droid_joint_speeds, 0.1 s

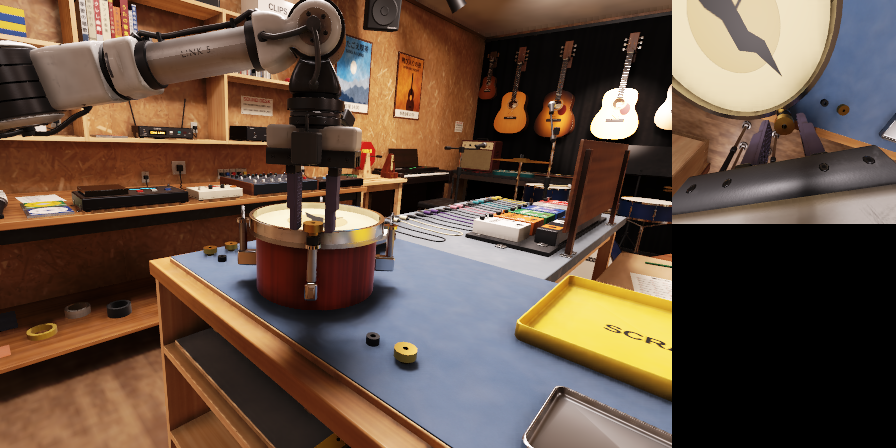R joints -42 98 79 88 -98 -101 100, 790 -27 152, 0 -1 -100, 53 -85 1, 36. Torso joints 584. Base. Camera 481 -368 263, 70 67 -24, 70 -71 5

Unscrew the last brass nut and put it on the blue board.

[0.01, 0.05, 0.05, -0.04, -0.06, 0.03, 1.16, 1.00, -0.010, 0.000, 0.000, 0.00]
